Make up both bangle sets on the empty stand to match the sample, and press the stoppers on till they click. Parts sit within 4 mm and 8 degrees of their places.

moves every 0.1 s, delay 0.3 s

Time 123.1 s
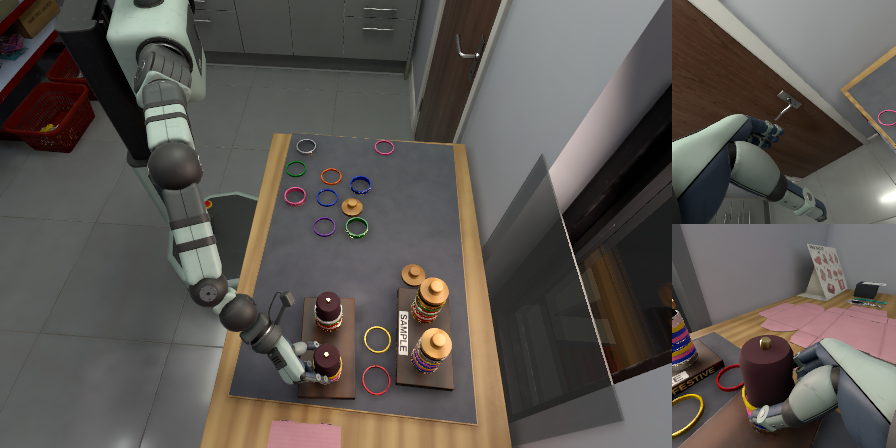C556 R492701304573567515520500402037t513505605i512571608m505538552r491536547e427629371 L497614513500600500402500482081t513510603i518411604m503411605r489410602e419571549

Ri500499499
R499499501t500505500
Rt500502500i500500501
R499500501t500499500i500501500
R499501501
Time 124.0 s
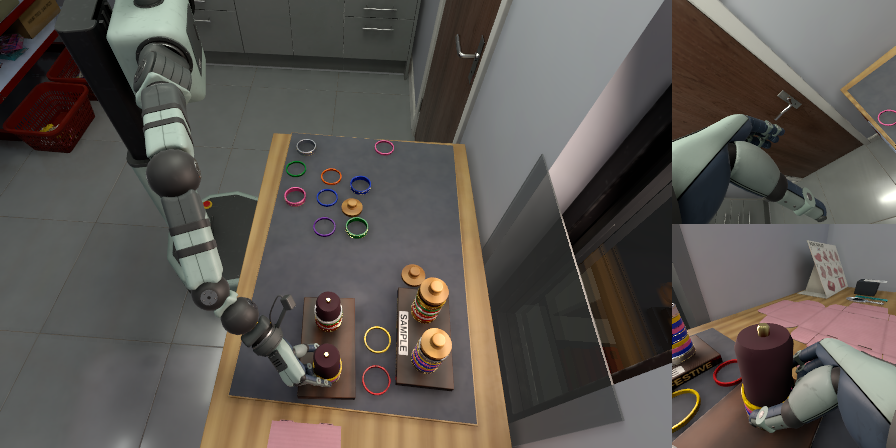C556 R492705304573567515520500402040t513503605i513573608m505538552r491536547e425632370 L497614513500600500402500482081t513510603i518411604m503411605r489410602e419571549

R497474501t500490499i500511498m500500505r500498505
R496458502i500513497m500500505r500498506
R495449504m500500505r500499505
R497447513t500498499m500500504r500500504
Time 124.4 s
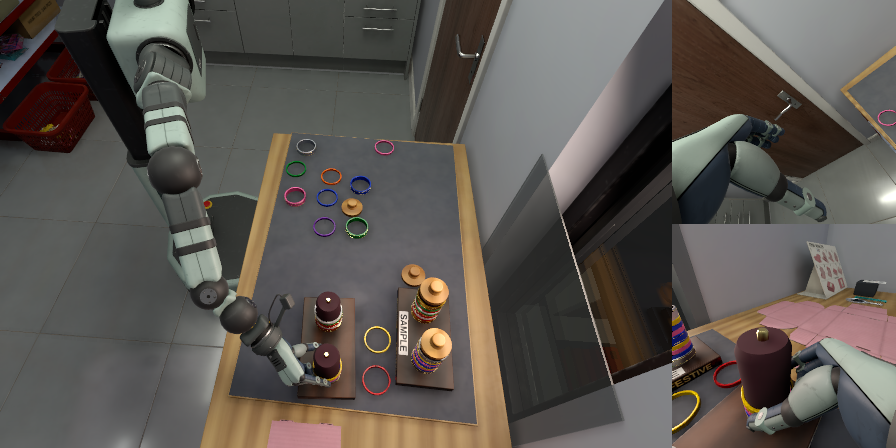C556 R492702304573567514520499402047t513497605i513575607m505537554r491535548e426631371 L498614513500600500402500482081t513510603i518411604m503411605r489410602e419571549

R499454524500499500500i500503499m500499504
R504465539
R508477549500499500500
R510487555500498500500
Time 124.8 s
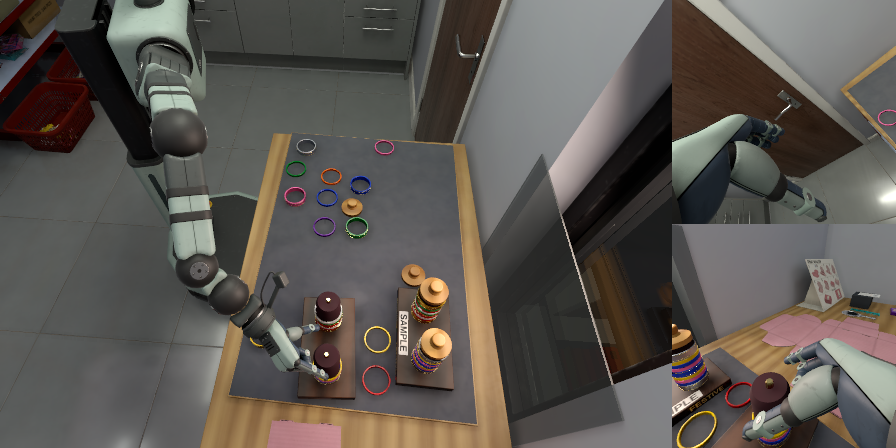C556 R491685306573567514520499402056t513492604i513584605m505537560r491534554e432614376 L498614513500600500402500482081t513510603i518411604m503411605r489410602e419571549

R510492557
R510497557500498501500
R510502556
R510508555i500502499
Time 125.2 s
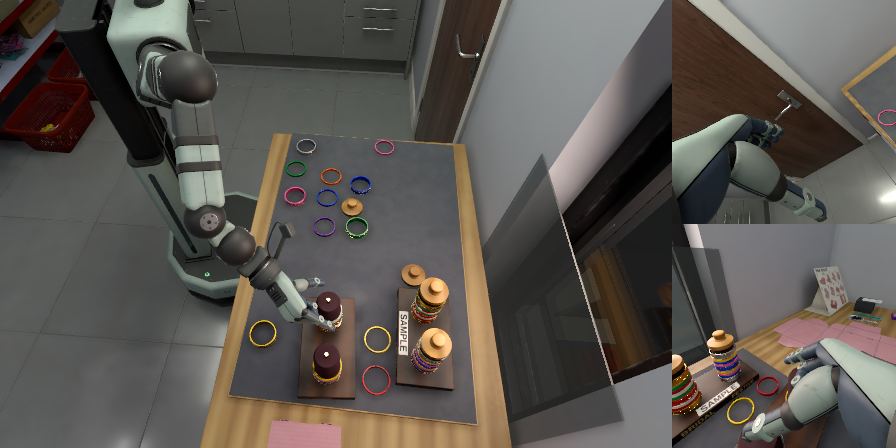C556 R494674327573567515521499402057t513492603i513585605m505536562r491534555e438597389 L498614513500600500402500482081t513510603i518411604m503411605r489410602e419571549

R510513555501498500500
R510516553
R510517554500498500500
R509516554
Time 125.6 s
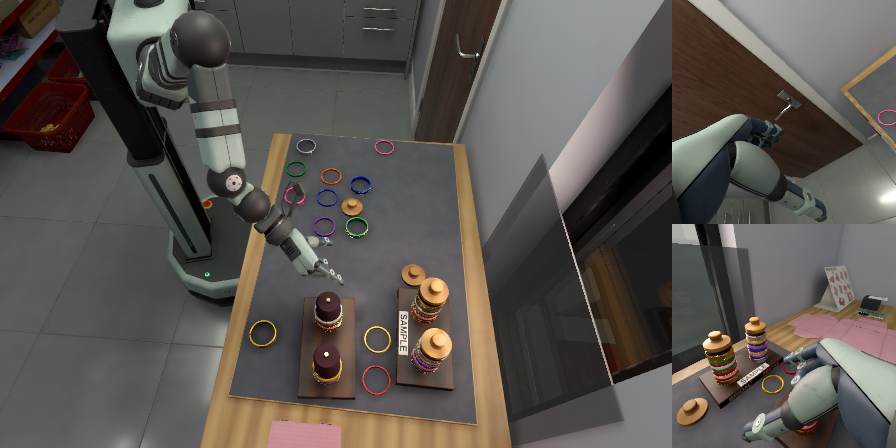C556 R499675351572567516523499403056t513492603i513585605m505536562r491534555e444588402 L497614513500600500402500482081t513510603i518411604m503411605r489410602e419571549

R509516554500499501500
R510516554500499501500
R510516553500498500500
R510517554e525513540
